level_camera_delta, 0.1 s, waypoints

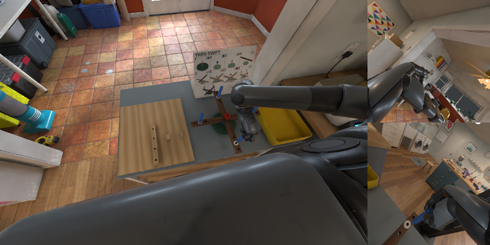R 287 568 248, 1 100 -6, 43 -6 -90, 8, tips 17 35 122, 25 59 124, 6 60 124, -14 43 57. L -537 5 204, -10 -1 100, 97 24 10, 96, tips 17 13 122, 29 -106 123, 6 -107 125, -18 -107 121. Base. Head -13 62. Camera 778, 0 88 48, 100 0 0

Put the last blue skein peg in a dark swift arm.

R506514502500499499492t503525489i499488495m500486493r500500500 L499501500 B500500500
